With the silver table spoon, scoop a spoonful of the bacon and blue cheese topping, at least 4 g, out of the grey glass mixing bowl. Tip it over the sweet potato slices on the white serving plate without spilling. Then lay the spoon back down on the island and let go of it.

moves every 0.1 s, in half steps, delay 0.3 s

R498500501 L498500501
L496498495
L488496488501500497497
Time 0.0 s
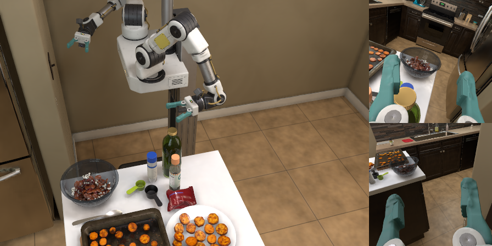C542 R384762666488507401402482511072e442736772 L498756546411507454454498589072e507685587

L477494473501502493500
L466492461502502490497
L455494446505502487500
L447498434506502484496
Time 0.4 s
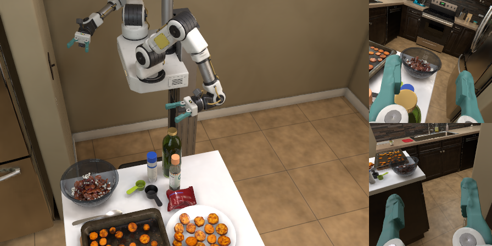C542 R384762666488507401402482511072e442736772 L497756544411508454454498589069e506684587

L443510425507504481500
L444524422507504477496
L447540423508504474500
L450554426510504473496
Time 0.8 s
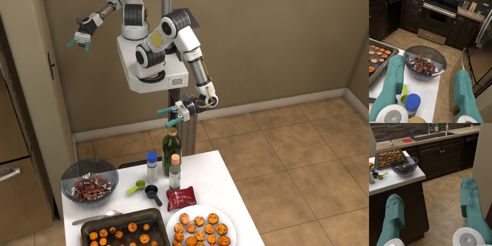C542 R384762666488507401402482511072e442736772 L488755532411518457456499590062e500682586

L454564429510504473500
L452570430508504474496
L451570432507502477500
L447570434508502479496
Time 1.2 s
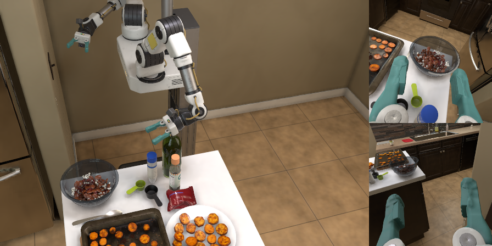C542 R383762666488507401402482511072e442736772 L478764517414535462460501592054e495684579

L446566437507502481500e479544455
L445564438507504481496e477548456
L444564440506504484500
L444564440506504484497
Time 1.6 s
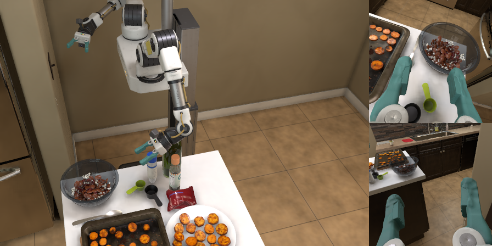C542 R383762666488507401402482511072e442736772 L467778503419549467463501593046e491692569

L444564442506502484500
L445560444506502484500
L452554449505502487500
L461546459504502489497
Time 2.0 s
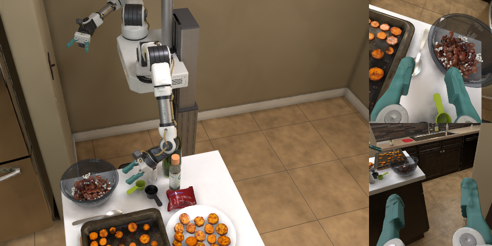C542 R383762666488507401402482511072e442736772 L456791491424559473467500594039e485703560

L470534470500500491500
L480522481501500493500
L490512489
hold
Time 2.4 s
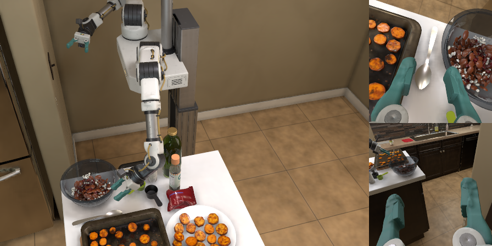C542 R383762666488507401402482511072e442736772 L447801481428566477469499595036e478716554

L501500502
hold
hold
hold
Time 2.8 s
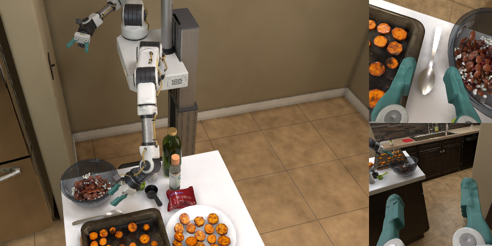C542 R383762666488507401402482511072e442736772 L445804478430568477469500595036e475720552

hold
L501496502
L502496504
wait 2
L501500502500500500486
L500514504499502498500
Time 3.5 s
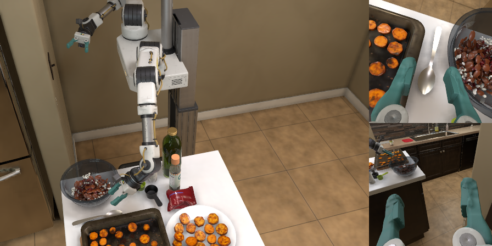C542 R383762666488507401402482510072e442736772 L445803479430568477469500595036e475720552

L498530505501502497500
L494550507500502496500
L493562508500502496500
L485564507501502497500
L482556504
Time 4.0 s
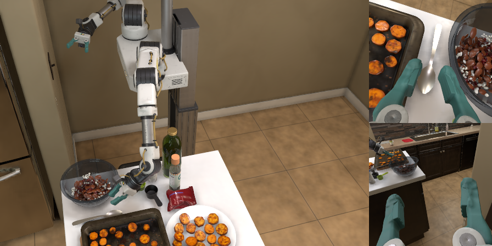C542 R383762666488507401402482511072e442736772 L445806479431568478469500595022e475722552

L484544503
L487530501
L492514502
L497504503
